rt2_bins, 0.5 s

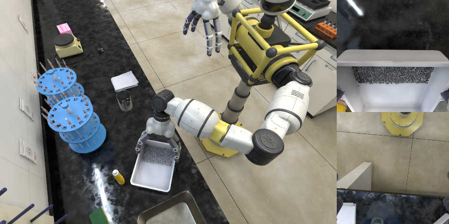R 467 0 447, 0 0 -100, -30 95 0, 202, tips 29 -117 235, 29 116 235, -29 116 235, -29 -116 235. L 827 460 83, 18 34 -93, -91 42 -2, 200, tips 29 113 235, 29 -112 235, -29 -110 235, -29 109 236. Camera 878 891 1079, -14 -56 -82, -97 23 1

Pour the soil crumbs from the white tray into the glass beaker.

0 128 128 128 128 128 128 0 128 128 128 128 128 128 128 128 128 128 128 128 134 62 188 87 128 158 22 128 128 128 128 128 128 128 128 128 128 128 128
